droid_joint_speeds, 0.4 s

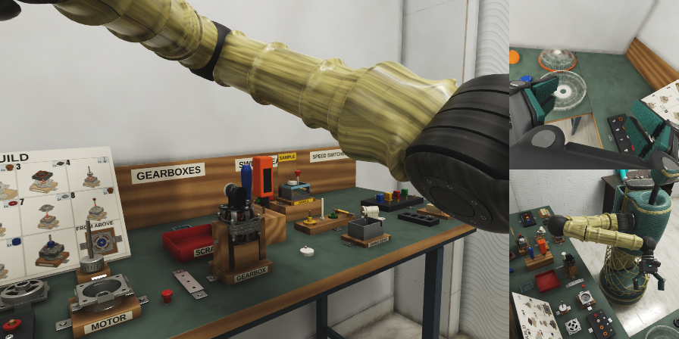R joints 136 62 63 138 57 80 89, 657 -262 316, 83 -16 -53, -19 -98 0, 112. Torso joints 508. Base. Camera 398 22 315, -29 -95 -14, -95 30 -3

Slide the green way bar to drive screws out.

[0.00, 0.00, 0.00, 0.00, 0.00, 0.00, 0.00, 0.00, 0.000, 0.000, 0.000, -0.593]
